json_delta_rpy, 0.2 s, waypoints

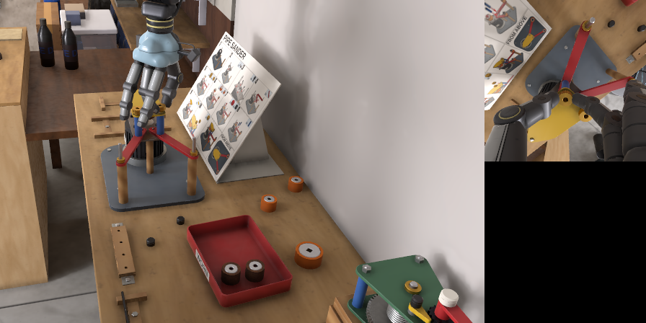R 664 -87 1048, 0 0 -100, -100 -4 0, 19, tips 0 -22 175, 30 105 172, 0 21 177, -30 94 177. Camera -220 -833 1572, 75 43 -51, 53 -84 7

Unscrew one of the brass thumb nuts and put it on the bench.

{"arm": {"position": {"x": -0.2, "y": 0.4, "z": -2.1}, "rotation": {"roll": 0.2, "pitch": 0.1, "yaw": -0.5}, "grip": 0.03, "thumb": {"thumb_x": 0.0, "thumb_y": 18.0, "thumb_z": -7.0}, "index": {"index_x": 0.0, "index_y": 3.5, "index_z": -2.4}, "middle": {"middle_x": 0.0, "middle_y": -29.0, "middle_z": -13.0}, "ring": {"ring_x": 0.0, "ring_y": -0.1, "ring_z": 0.1}}}
